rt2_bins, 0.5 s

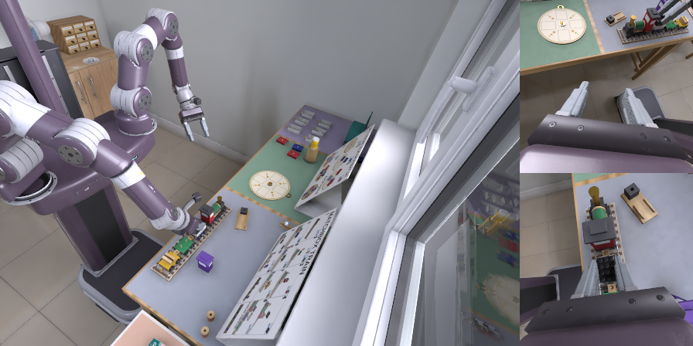R 400 85 69, 0 58 -82, 100 0 0, 31. L 154 410 154, 62 -29 -73, -43 -90 -1, 62. Base. Camera 826 -364 891, -31 67 -68, 86 49 9

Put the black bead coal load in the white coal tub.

0 128 128 124 128 128 128 183 128 128 128 128 128 128 86 128 128 128
